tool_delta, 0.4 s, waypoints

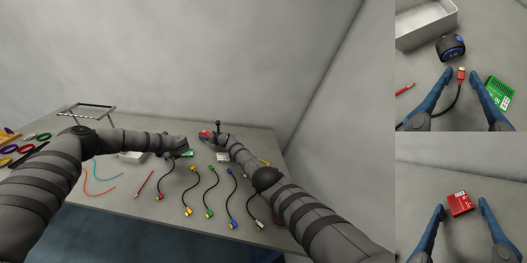R 68 618 772, -36 49 80, 91 0 41, 92. L -160 621 581, -31 81 50, 85 0 53, 46. Camera 641, 0 61 80, 100 0 0

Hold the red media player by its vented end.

R499501500500500500447 L498500503500500500454
